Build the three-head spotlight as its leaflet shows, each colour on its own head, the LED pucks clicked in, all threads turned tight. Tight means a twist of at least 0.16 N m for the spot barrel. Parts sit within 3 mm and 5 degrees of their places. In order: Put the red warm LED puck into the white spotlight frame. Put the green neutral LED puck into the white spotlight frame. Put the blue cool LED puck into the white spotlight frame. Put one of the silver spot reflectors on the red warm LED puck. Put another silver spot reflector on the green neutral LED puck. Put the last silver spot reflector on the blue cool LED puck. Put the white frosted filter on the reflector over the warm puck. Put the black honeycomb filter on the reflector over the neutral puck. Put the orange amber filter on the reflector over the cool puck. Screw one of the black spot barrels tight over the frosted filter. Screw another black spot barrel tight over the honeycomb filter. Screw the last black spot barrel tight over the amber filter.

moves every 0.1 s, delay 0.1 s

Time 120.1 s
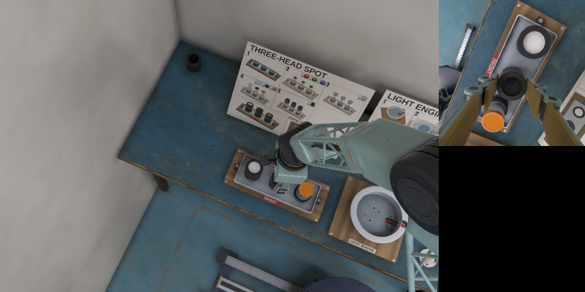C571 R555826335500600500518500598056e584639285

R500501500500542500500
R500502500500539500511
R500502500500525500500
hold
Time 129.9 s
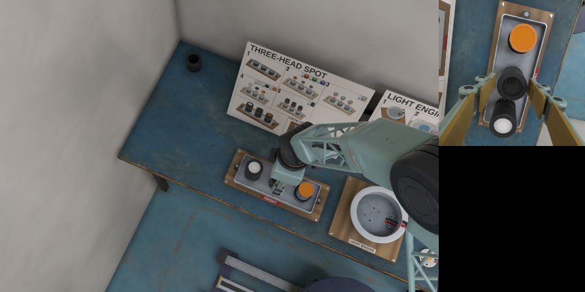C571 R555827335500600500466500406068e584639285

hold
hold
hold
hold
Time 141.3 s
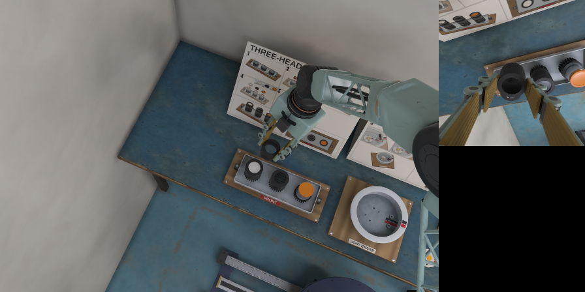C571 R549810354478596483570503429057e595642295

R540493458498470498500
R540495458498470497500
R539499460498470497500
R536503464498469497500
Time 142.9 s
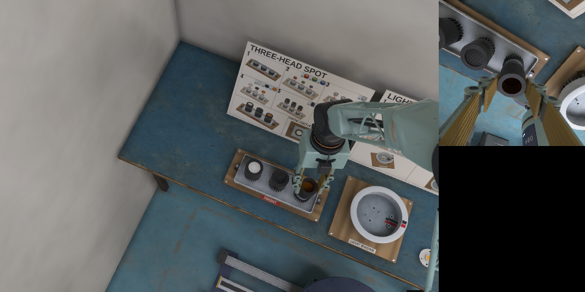C571 R575819326499596472600500496057e599637289

R500517500
R500512500500500500515
hold
hold
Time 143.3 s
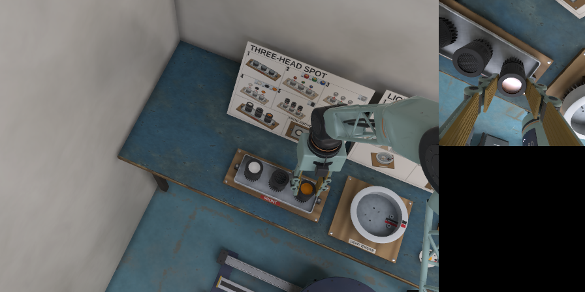C571 R575825326499596472600500496058e597641295

hold
hold
hold
R500499500505496500500
R500500501509492500500
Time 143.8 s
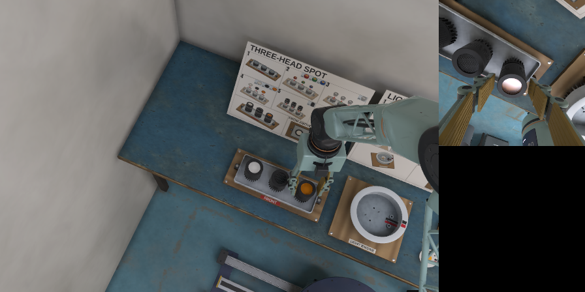C571 R575826326499596472600500496072e597641295

R499500499515487501500
R500502499518484501500
R500500497516486502500
R499500499511491502478
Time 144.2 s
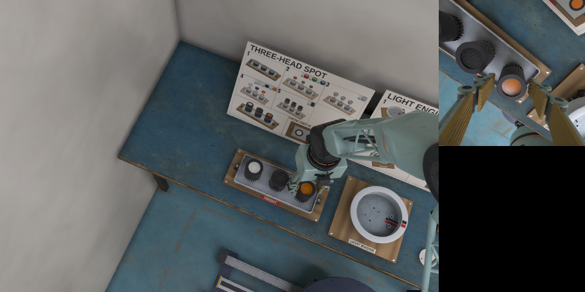C571 R575826326501599489599501513072e595636287

R500501500506495501500
hold
hold
hold
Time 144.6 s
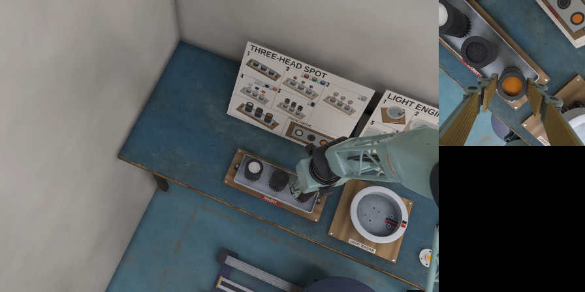C571 R575826326500600501598500522057e595634282

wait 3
R500501500
R500502500500503500490
R500502500500517500500
R500502500499532500500
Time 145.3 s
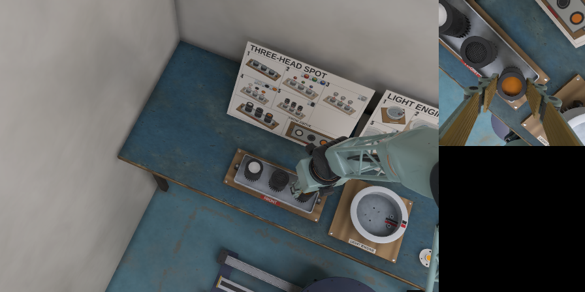C571 R575826326500600500598500520057e595634282

R500502500499540500500
R500502500500542500500
R500502500500542500500
R500502500500542500500
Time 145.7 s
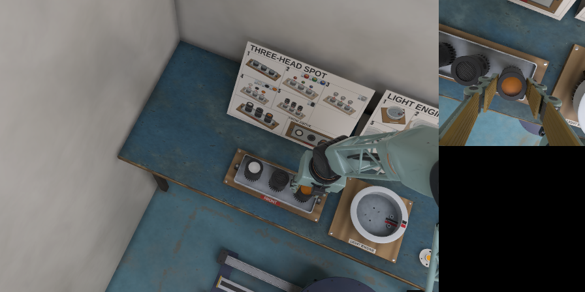C571 R575826326500600500595500469057e595634282

R500502500499542500500
R500502500500542500500
R500502500500541500500
R500502500500541500500
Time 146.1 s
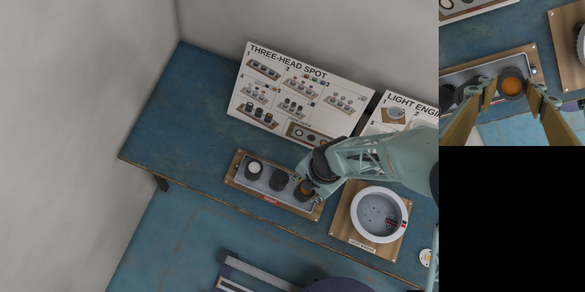C571 R575826326500600500561500420057e595634282

R500502500500542500500
R500502500500542500500
R500502500500542500500
R500502500500542500500
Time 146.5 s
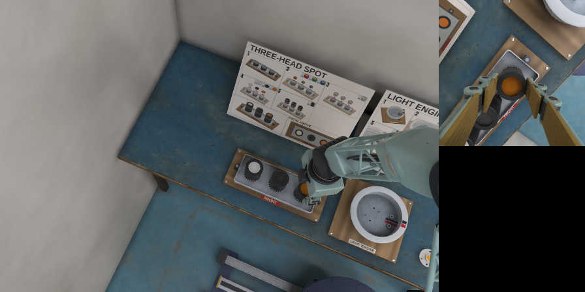C571 R575826326500600500505500400057e595634282

R500502500500542500500
R500502500500541500500
R500502500500541500500
R500502500500542500500
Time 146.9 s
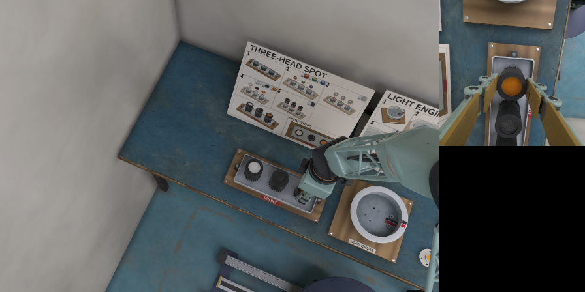C571 R575826326500600500448500415057e595634282

R500502500500542500500
R500502500500542500500
R500502500500542500500
R500502500500542500500
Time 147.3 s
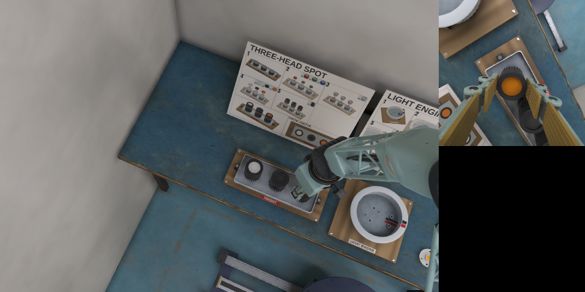C571 R575826326500600500408500460057e595634282

R500502500500541500500
R500502500500542501500
R500502500500542501500
R500502500500542500500
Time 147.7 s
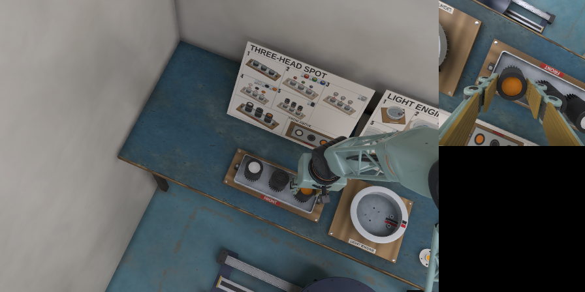C571 R575827326500600500402500519057e595634282

R500502500500541500500
R500502500500542500500
R500502500500542501500
R500502500500542501500
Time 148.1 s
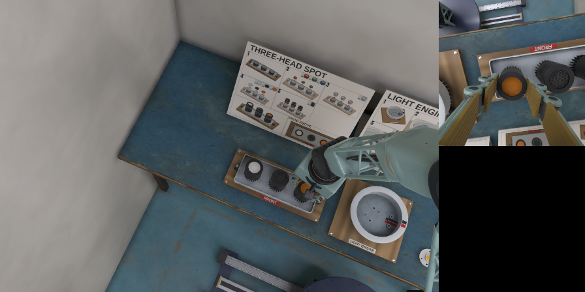C571 R575827326500600500430500571057e595634282

R500502500500542500500
R500502500500541500500
R500502500500541500500
R500502500500542501500
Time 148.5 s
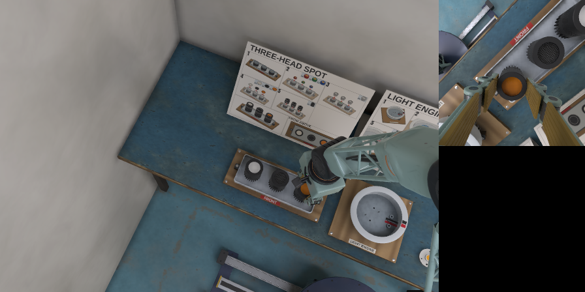C571 R575827326501600500482500598057e595634282

R500502500500542500500
R500502500500542500500
R500502500500542500500
R500502500500542500500
